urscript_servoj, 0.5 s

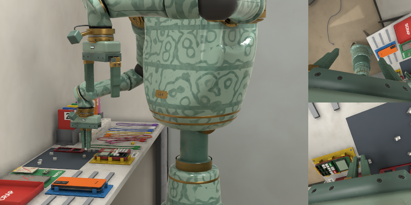R joints -31 30 11 112 61 -97 -7, 193 -410 63, 1 -1 -100, 62 -78 1, 8. L joints 90 34 -89 102 124 -109 103, 442 135 360, 0 0 -100, 0 -100 0, 110. Torso joints 499. Base. Camera 1001 1070 503, -60 -78 -16, -79 61 0
servoj([-0.5441, 0.5196, 0.1973, 1.9539, 1.0593, -1.6996, -0.1221]) # right
rq_move(235) # right
servoj([1.5676, 0.5885, -1.5603, 1.7745, 2.1580, -1.9088, 1.8010]) # left
rq_move(0) # left
set_torso([0.499])
set_base([0.000, 0.000, 0.0000])

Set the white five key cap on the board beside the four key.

servoj([-0.8250, 0.3864, 0.1110, 2.1604, 0.8079, -1.5523, -0.1446]) # right
rq_move(240) # right
servoj([1.5664, 0.5865, -1.5605, 1.7720, 2.1564, -1.9083, 1.8001]) # left
